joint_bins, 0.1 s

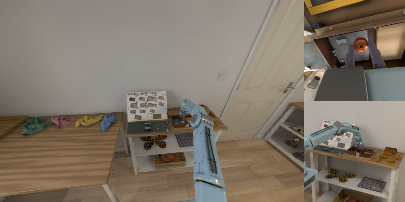R joints 24 71 24 43 -39 62 -25, 793 -198 867, 28 0 -96, 1 -100 0, 30. Torso joints 525. Base. Camera 29 176 1536, 85 -8 -52, -10 -100 0

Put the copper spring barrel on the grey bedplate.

128 128 128 129 128 127 128 73 128 128 128 128
